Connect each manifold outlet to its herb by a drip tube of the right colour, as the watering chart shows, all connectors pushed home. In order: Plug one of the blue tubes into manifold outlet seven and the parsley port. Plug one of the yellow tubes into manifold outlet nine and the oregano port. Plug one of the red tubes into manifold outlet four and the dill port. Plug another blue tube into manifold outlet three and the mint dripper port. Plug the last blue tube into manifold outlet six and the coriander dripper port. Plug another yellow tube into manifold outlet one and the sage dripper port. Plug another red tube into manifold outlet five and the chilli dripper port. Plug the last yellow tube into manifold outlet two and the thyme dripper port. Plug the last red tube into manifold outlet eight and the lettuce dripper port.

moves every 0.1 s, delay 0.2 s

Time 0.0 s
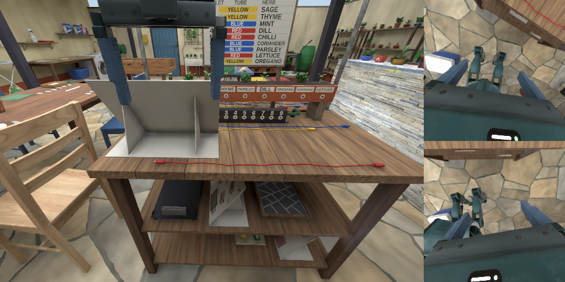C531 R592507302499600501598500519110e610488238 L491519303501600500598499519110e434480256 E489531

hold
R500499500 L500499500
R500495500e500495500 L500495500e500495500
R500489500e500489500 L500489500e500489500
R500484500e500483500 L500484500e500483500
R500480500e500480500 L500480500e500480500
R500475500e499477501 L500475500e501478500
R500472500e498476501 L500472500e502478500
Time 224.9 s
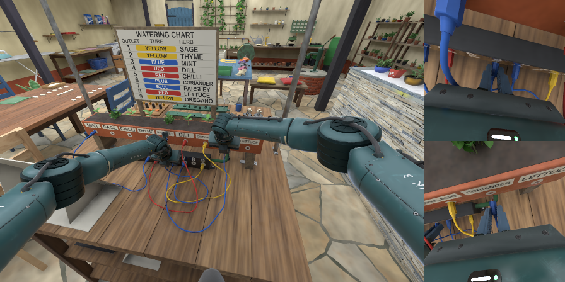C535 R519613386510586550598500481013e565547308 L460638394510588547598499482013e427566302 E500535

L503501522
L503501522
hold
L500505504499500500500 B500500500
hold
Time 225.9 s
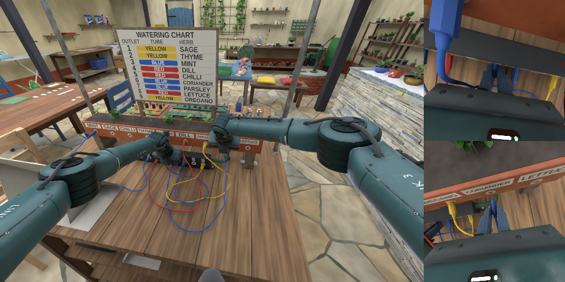C535 R519613386509586550598500481013e565547308 L460638395509590543598498482013e434567304 E500535

hold
hold
hold
L500500500
hold
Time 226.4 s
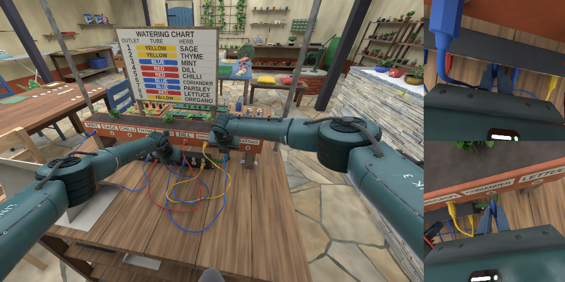C536 R519613385510586549598500481013e565547307 L460638394509590543598498482013e433567303 E500535

hold
hold
R500500502501500500500 L500500500500500500512
R500500505
R501500506
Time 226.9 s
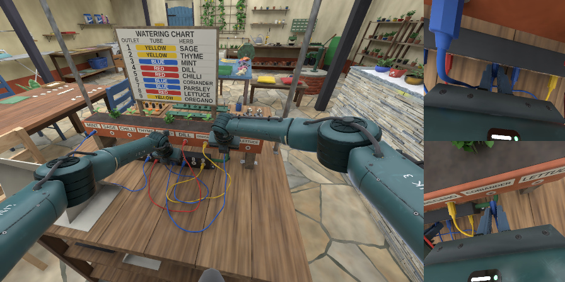C536 R519613385509586549598500481013e565547307 L460638394509590543598499482015e432567303 E500535

R501500507
R501500508
R501500510
R502500514 L500501501
R502500517
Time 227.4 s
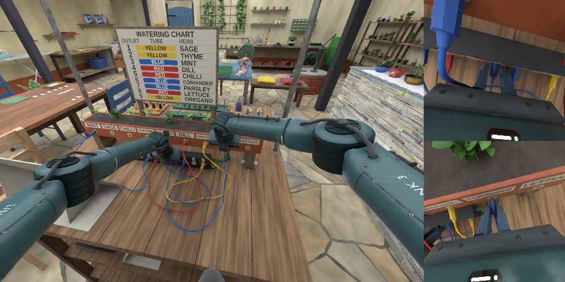C536 R519613388510587549598500481013e563548307 L460638394509590543598499482025e432567303 E500535

R503501521
R504500524
R504500524
hold
R503499518 L500504503
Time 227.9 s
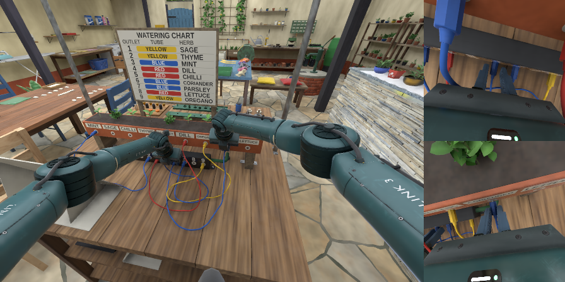C535 R520613391510589545598499480014e558550308 L460637395509590543598499482025e432567304 E500535

R502499515
R501499511
R500499506
R500499503
R499499501
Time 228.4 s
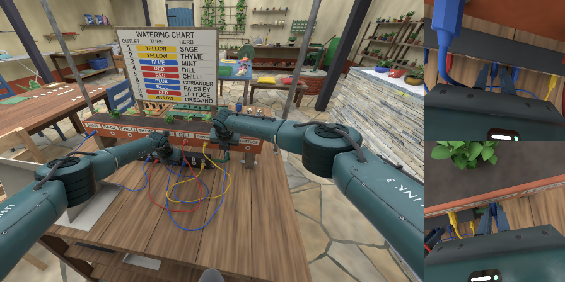C536 R520613391510588547598499480013e559550307 L460638395509590543598499482025e432567303 E500535

hold
hold
hold
R499499501502499500512
hold
hold
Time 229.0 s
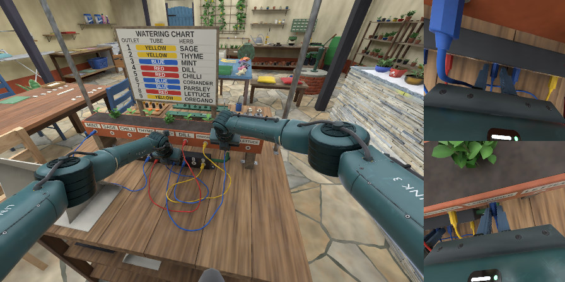C536 R520613390510587549598500481013e561549307 L460638394509590543598498482025e432567303 E500535

hold
L500500500
R500498498 L499497499
R500495497 L499492498
R499490494 L498481493
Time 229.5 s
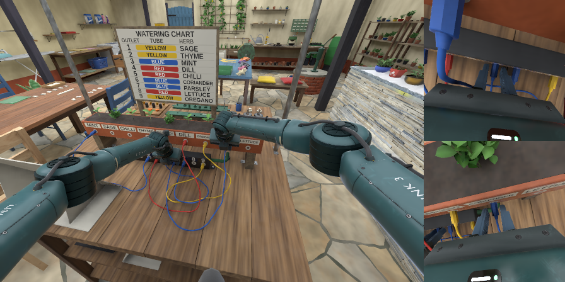C536 R520613390509586551598501481025e562549307 L460638394509590543598498482025e432567303 E500535

R499486492 L497470486
R498482489 L495459480
R498479488 L495454477
R498478487e509481499 L495451477
R499478487e510480498 L495451476
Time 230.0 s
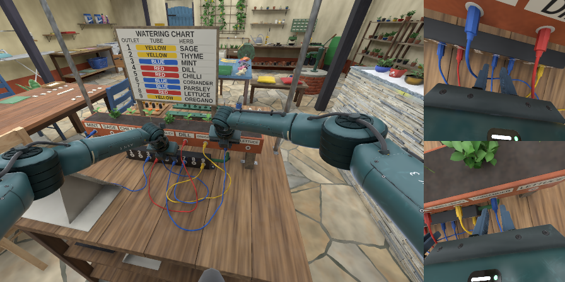C536 R519606386509586551598501481025e566545307 L458624388509590543598499482025e420559301 E500535

R503477482499499500500e516480497 L495452474500499500500
R507475476 L495454471
R515473469500498500500 L496458466500498500500
R520470463500498500500 L496461463501497500500
R525468458500497500500 L496463459501497500500
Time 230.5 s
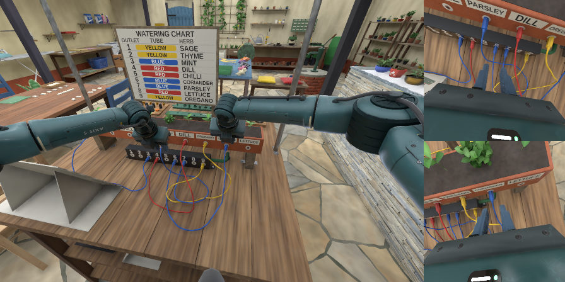C536 R520594376509586551598500483025e574535305 L456599374508589544599499483025e404546294 E500535

R527467455499496500500e545477478 L496463457501497500500
R529468454499496500500e542478475 L496463457500497500500
R528468453499497500500e541481472 L496464457500496500500
R528467453499497500500e540485469 L496464457501496500500
R529466453499496500500e537488467 L496464457501497500500
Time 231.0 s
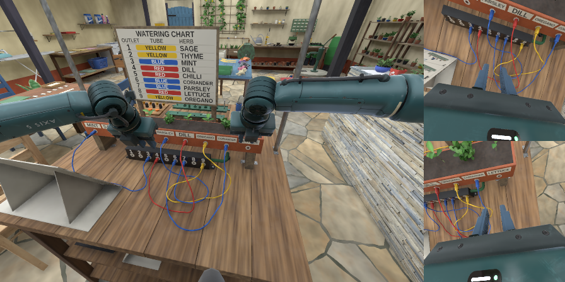C536 R534577354505586551599500489025e596524296 L453580352506588546599500488025e391537283 E500535

R529467453499496499500e536490465 L497464457500497500500
R529467454500496499500e534493463 L497463457500496500500
R528467454500497500500e532496461 L496463457501496500500
R528468455499497500500e529499460 L496464458501497500500
R525471459499497500500 L496468462500497500500
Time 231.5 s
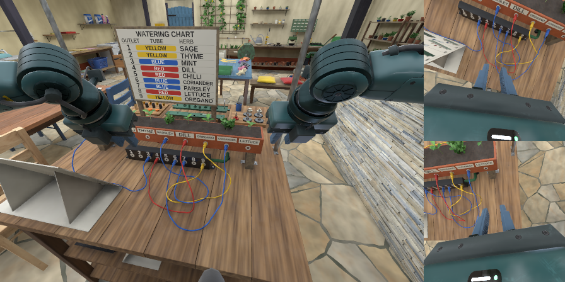C536 R548560329502585552600500496025e616518278 L451562329502587549600500495025e384530273 E500535

R521475465499497500500 L497473467500497500500
R516482475499498500500 L498480476
R510488484 L499486485
R505494492 L500493493
hold
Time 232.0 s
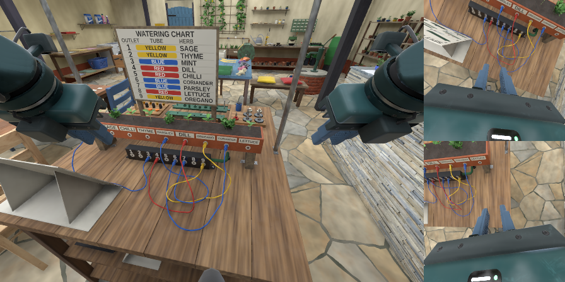C536 R559547311500586552600500500025e628519260 L449548312500586550600500499025e381524266 E500535

hold
hold
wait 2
R500500500500499500500 B499498498
B498494494
R501500500500500500500 B496490489
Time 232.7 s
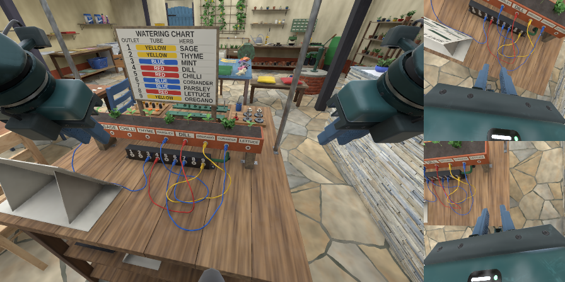C536 R560546310500586551600500500025e629519258 L449547311500587550600500499025e381523265 E500535

B493486484
B491482479
R500500499 B489478476
B487475472
B486472469
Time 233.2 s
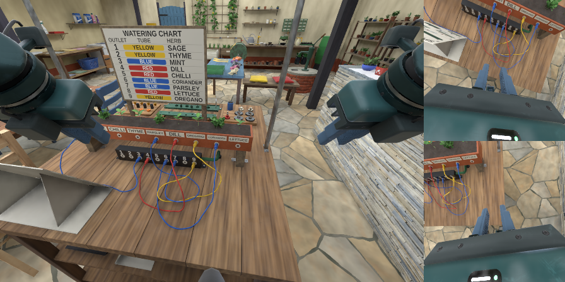C536 R560546310500586551600500501025e629519258 L450547311500587550600500499025e381523265 E500535

B485470465
B483467463
B481465460
B481463458
B481462457
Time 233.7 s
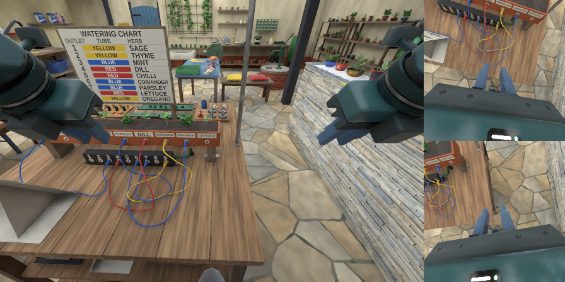C536 R560546310500586551600500501025e629519258 L450547311500587550600500499025e381523265 E500535

B480461456
B479461456
B479461455
B480462456
B481463457
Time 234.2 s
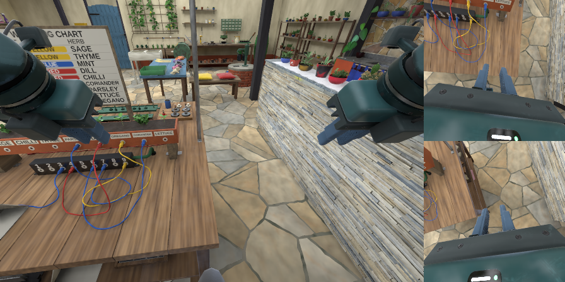C536 R560547310500586551600500501025e629519258 L450547311500587550600500499025e381523265 E500535

B481464459
B482465461
B483467463
B485470466
B486473469
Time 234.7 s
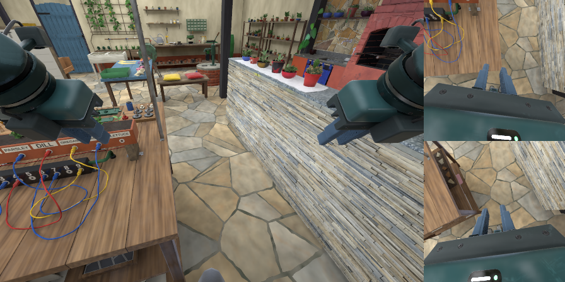C536 R560546310499586551600500501025e629519258 L450547311500587550600500499025e381523265 E500535

B488476473
B490479477
B492483481
B494487485
B496491490
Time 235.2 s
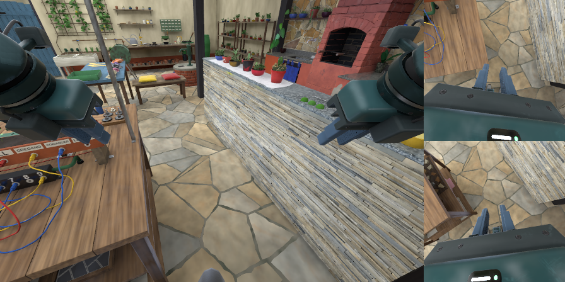C536 R560546310499586551600500501025e629519259 L449547311500587550600500499025e381523266 E500535

B498495494
hold
B504500500
B510499501
B517497500
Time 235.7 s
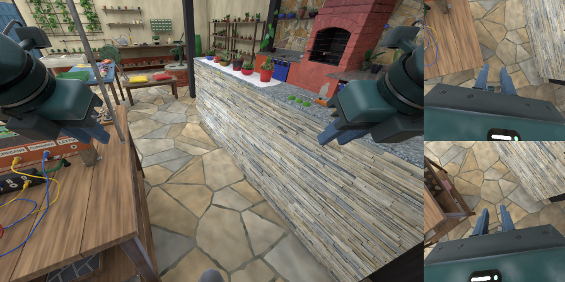C536 R560546310499586551600500501025e629519259 L449547311500587550600500499025e381523265 E500535

B522496500
B527495500
B532494500
B537494499
B541493499
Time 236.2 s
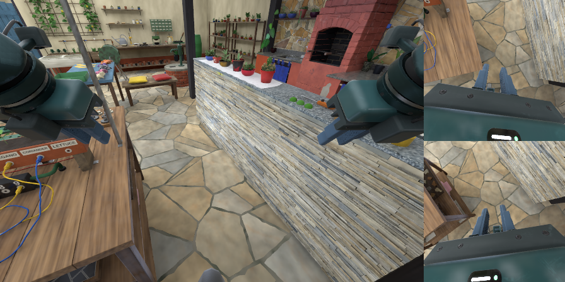C536 R560546310500586551600500501025e629519259 L449547311500587550600500499025e381523265 E500535

B546492500
B551491500
B555491500
B558490500
B562490500
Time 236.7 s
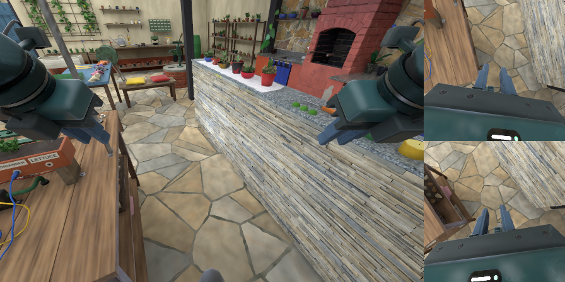C536 R560546310500586551600500501025e629519259 L450547311500587550600500499025e381523266 E500535

B565489499
B568489499
B570488500
B572488500
B574487500
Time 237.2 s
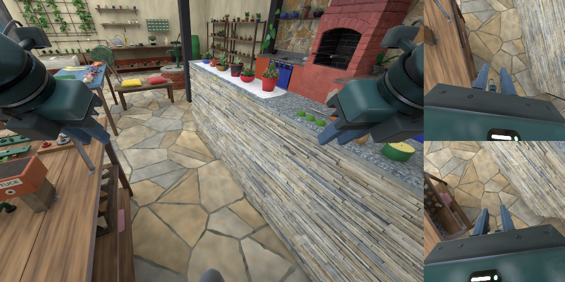C536 R560546310500586551600500501025e629519259 L450547311500587550600500499025e381523265 E500535

B576487499
B576487499
B576487499
B576487500
B576487500
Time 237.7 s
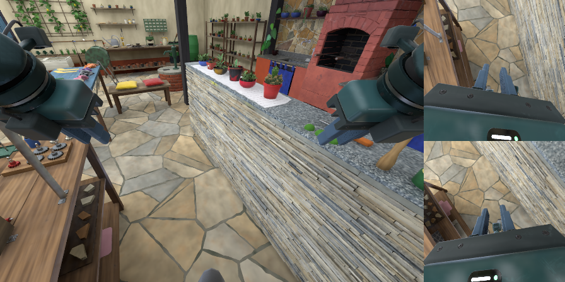C536 R560546310500586551600500501025e629519258 L450547311500587550600500499025e381523265 E500535

B575487500
B575488499
B573488499
B571488500
B568488500
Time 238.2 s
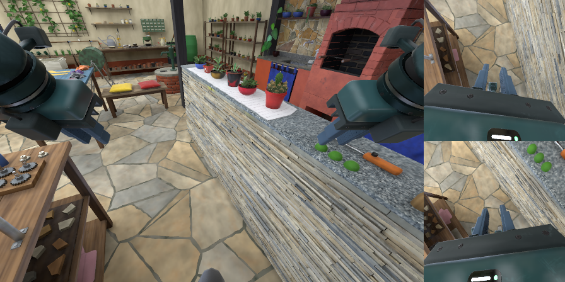C536 R560546310500586551600500501025e629519258 L450547311500587550600500499025e381523265 E500535

B565489500
B562490499
B559490500
B556490500
B551491500
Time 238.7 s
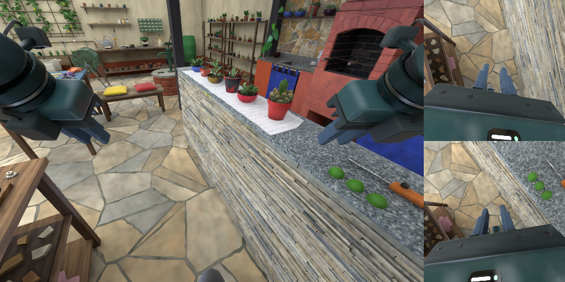C536 R560547310500586551600500501025e629519258 L449547311500587550600500499025e381523265 E500535

B547492499
B543493499
B538494500
B533495500
B527495500
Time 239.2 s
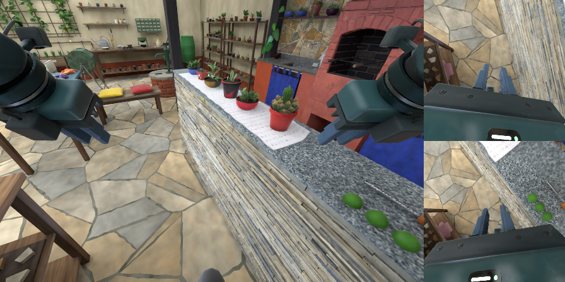C536 R560546310500586551600500501025e629519258 L450547311500587550600500499025e381523265 E500535

B522496500
B517497500
B512498500
hold
hold
